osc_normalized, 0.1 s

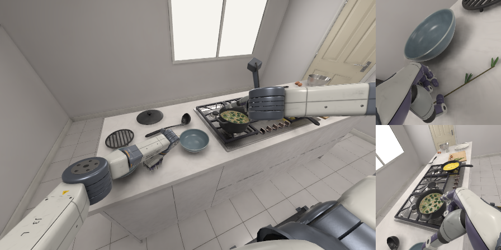R 467 -385 357, 80 4 -60, 2 -100 -4, 72, tips 15 -12 123, 16 105 124, 6 44 74, -10 40 66, -22 39 60. L 568 -1 -7, 0 0 -100, -4 -100 0, 9, tips 17 -30 107, 18 -63 108, 7 -43 74, -9 -41 65, -21 -39 60. Base. Camera 130 -31 611, 72 -28 -63, -37 -93 0

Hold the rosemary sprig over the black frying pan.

[0.000, 0.000, 0.000, 0.000, 0.000, 0.000, -0.49, 0.000, 0.000, 0.000, 0.000, 0.000, 0.000, 0.000, 0.000, 0.000, 0.000, 0.000, 0.000, 0.000, 0.000, 0.000, -0.001, -0.033, 0.000, 0.000, 0.000, 0.000, 0.81, 0.000, 0.000, 0.000, 0.000, 0.000, 0.000, 0.000, 0.000, 0.000, 0.000, 0.000, 0.000, 0.000, 0.000, 0.000, 0.000, 0.000, 0.000]
